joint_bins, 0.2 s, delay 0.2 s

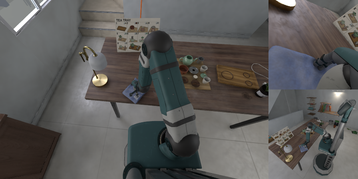R joints -20 50 127 -33 0, 478 167 24, -2 0 -100, 94 33 -2, 96, tips 16 -12 123, 21 107 124, 5 108 125. Torso joints 663. Base. Head 0 60. Camera 6 173 848, 50 0 -87, 0 -100 0

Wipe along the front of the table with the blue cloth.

151 127 136 121 128 255 128 128 128 128 128 128 128 128 128 128 128 128 128 128 128
